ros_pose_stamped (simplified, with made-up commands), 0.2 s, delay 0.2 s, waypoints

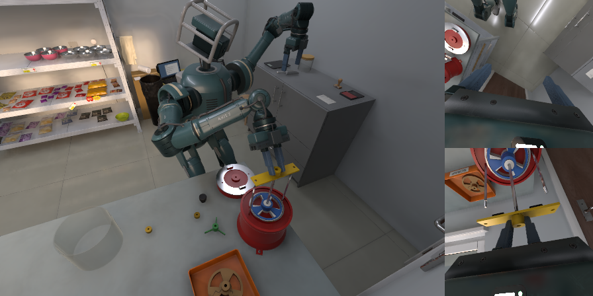R 595 -241 330, 62 -25 -74, 37 93 0, 25. L 318 270 441, 0 0 -100, 0 100 0, 110. Base. Camera 763 -653 775, -52 54 -66, 72 70 1
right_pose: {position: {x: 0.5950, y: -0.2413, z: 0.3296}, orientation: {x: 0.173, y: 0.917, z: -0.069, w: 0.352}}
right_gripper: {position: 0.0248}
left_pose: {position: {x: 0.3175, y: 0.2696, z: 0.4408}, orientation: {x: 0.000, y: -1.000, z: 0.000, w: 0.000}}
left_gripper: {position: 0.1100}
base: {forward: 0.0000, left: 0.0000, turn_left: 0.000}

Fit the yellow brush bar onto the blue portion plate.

right_pose: {position: {x: 0.5954, y: -0.2401, z: 0.3199}, orientation: {x: 0.173, y: 0.917, z: -0.068, w: 0.351}}
right_gripper: {position: 0.0004}
left_pose: {position: {x: 0.3178, y: 0.2693, z: 0.4411}, orientation: {x: 0.000, y: -1.000, z: 0.000, w: 0.000}}
base: {forward: -0.0002, left: -0.0002, turn_left: 0.001}
